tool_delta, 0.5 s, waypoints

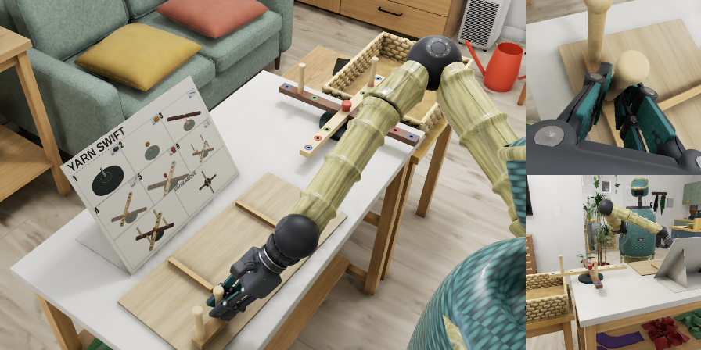R -79 988 652, -64 74 -20, -28 1 96, 16. Base. Camera 1051, 0 68 73, 100 -1 0

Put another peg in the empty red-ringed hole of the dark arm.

R511525438500500500492 B500500499
